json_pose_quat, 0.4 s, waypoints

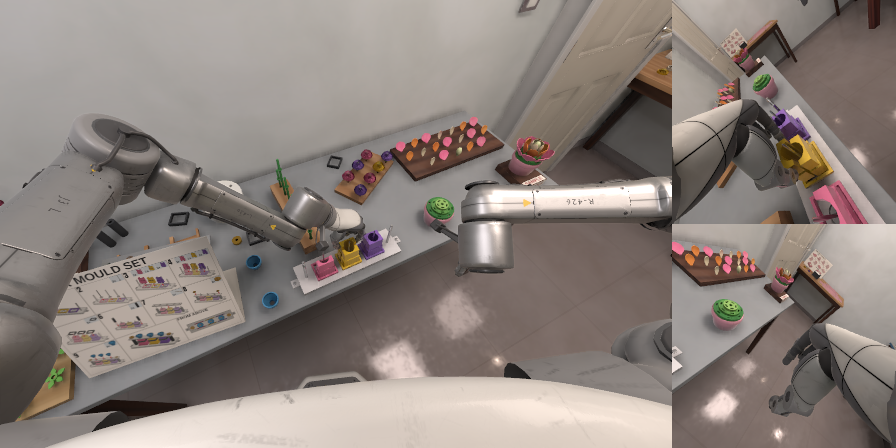R 384 -352 200, 0 0 -100, 50 -87 0, 36, tips 13 15 134, 16 86 136, 7 47 80, -11 43 71. L 527 -88 97, 0 1 -100, -30 95 0, 28, tips 13 -19 134, 16 -77 136, 7 -48 68, -11 -47 60. Base. Head -6 55. Camera 128 -10 783, 56 -6 -82, -11 -99 0
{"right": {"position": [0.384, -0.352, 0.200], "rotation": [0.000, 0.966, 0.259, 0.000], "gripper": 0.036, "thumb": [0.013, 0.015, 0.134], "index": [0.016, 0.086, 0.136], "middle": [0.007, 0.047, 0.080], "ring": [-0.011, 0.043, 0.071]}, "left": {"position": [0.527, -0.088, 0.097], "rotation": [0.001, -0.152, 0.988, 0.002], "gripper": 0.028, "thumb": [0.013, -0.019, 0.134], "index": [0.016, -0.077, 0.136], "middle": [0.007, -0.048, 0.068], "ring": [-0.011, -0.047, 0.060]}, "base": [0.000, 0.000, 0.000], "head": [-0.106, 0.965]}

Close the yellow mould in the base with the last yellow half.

{"right": {"position": [0.383, -0.352, 0.200], "thumb": [0.012, 0.014, 0.134], "index": [0.016, 0.087, 0.136]}, "left": {"position": [0.525, -0.089, 0.085], "rotation": [0.004, -0.157, 0.988, -0.002], "gripper": 0.012, "thumb": [0.013, -0.032, 0.132], "index": [0.018, -0.065, 0.133]}}
